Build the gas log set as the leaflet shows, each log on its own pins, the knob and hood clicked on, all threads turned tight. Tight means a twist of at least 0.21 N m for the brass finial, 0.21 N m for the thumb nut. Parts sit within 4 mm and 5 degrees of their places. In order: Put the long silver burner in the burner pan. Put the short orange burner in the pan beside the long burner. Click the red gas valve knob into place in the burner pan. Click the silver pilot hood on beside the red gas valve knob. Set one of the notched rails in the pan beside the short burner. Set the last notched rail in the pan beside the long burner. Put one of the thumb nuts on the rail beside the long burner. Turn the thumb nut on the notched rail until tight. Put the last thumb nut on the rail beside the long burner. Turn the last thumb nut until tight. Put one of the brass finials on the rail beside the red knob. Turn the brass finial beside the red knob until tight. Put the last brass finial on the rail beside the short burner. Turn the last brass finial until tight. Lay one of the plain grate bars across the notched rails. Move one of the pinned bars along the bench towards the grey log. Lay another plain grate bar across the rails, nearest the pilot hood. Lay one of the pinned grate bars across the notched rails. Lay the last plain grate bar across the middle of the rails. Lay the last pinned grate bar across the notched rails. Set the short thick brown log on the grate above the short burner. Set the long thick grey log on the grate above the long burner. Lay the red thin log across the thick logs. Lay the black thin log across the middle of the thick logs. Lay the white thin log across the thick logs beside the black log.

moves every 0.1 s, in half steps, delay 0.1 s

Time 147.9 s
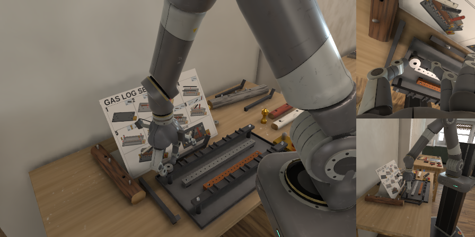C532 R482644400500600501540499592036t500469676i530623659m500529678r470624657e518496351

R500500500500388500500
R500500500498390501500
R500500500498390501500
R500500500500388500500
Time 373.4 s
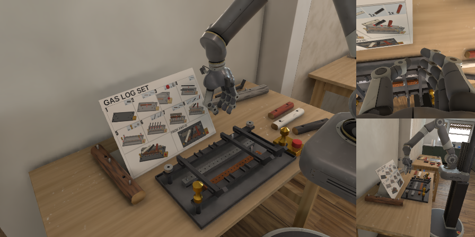C532 R534631465510599505586489550020t500477676i530521678m500521678r470520678e583496414

R530510598496452502500
R537512615497444503500
R540512624497440503500
R541512626497440503500
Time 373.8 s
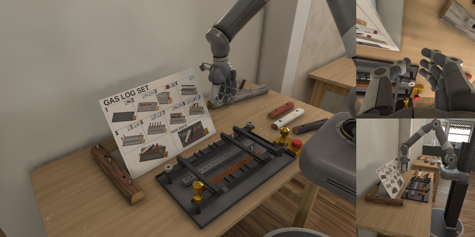C532 R540633486507600505564492576023t500476676i530522678m500522678r470522678e586501426

R541512626497438503500
R540512624499438503500e540552576
R539512625501438502500
R539512625502438504500
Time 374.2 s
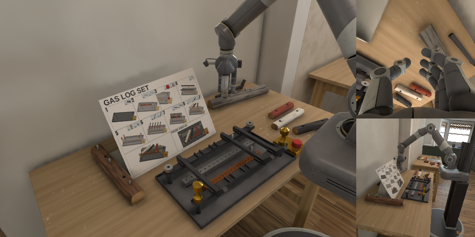C532 R550636517503600504517495598023t500475676i530522678m500522678r470522678e595515448

R539512625502438504500
R540514622502440504500
R538518618503442503500
R533532605503448503500
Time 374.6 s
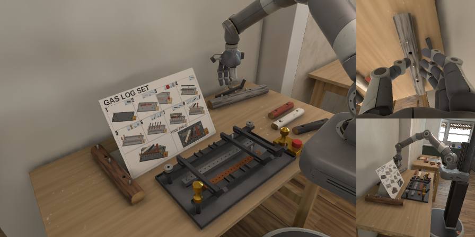C532 R559639545498600504470495595023t500475676i530522678m500522678r470522678e602534463

R526546589503456501500
R518546564504468500500
R509534537504480500500
R502514516
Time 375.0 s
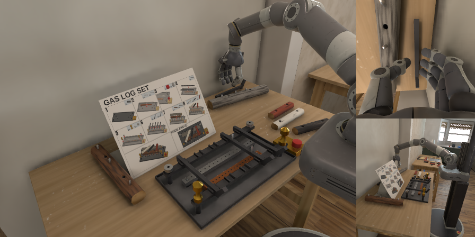C532 R564647562496600504445494584023t500475676i530522678m500522678r470522678e602551470

R497504503
hold
hold
hold
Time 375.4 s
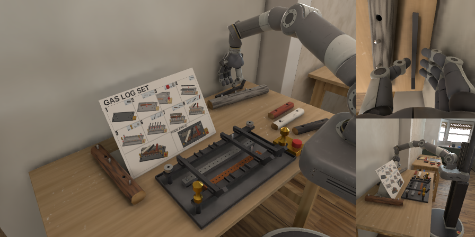C532 R565649564496600505442493581023t500475676i530522678m500522678r470522678e601554471

R500500500
R499508498500498500500
R500522496
R500536496
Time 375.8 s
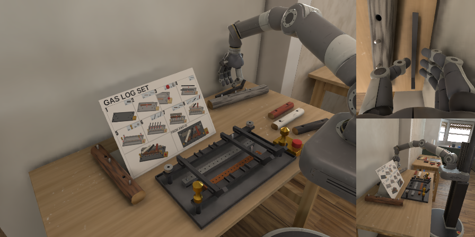C532 R565651563496600505441493581023t500475676i530522678m500522678r470522678e601554471

R501542497499500498500
R500536500
R500518500
R502506499t500505500i500495500m500495500r500495500
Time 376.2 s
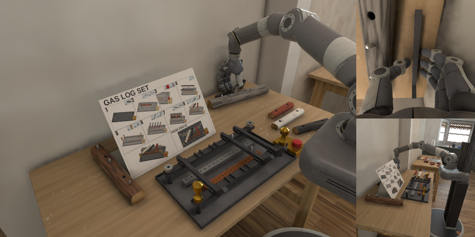C532 R565659563497600505441494581023t500475676i530522678m500522678r470522678e600558472

R500502500
R500504500t500505500i500495500m500495500r500495500
Rt500505500i500494500m500495500r500495500
Rt500505500i500495500m500495500r500495500
